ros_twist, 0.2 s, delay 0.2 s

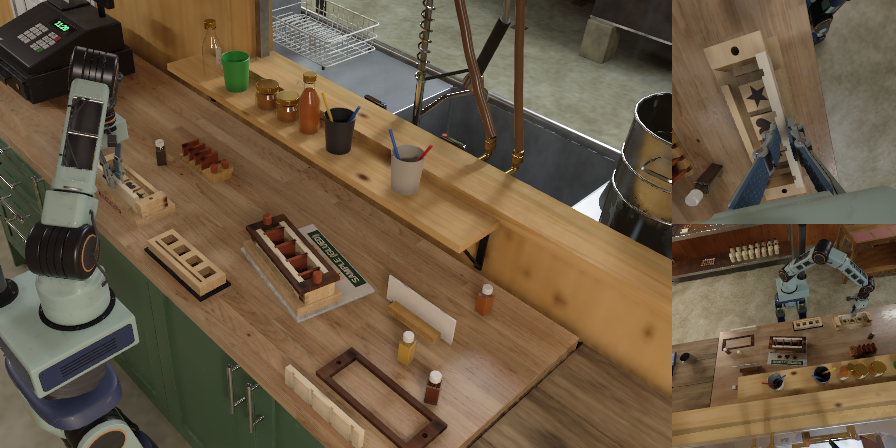R 367 453 985, 1 -1 -100, -100 2 -1, 13. Base. Camera -349 -1091 2103, 57 55 -61, 72 -69 4

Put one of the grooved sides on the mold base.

twist: {linear: {x: 0.000, y: 0.000, z: 0.000}, angular: {x: 0.00, y: 0.00, z: 0.00}}
gripper: {position: 0.024}
cmd_vel: {linear: {x: 0.000, y: 0.000}, angular: {z: 0.00}}
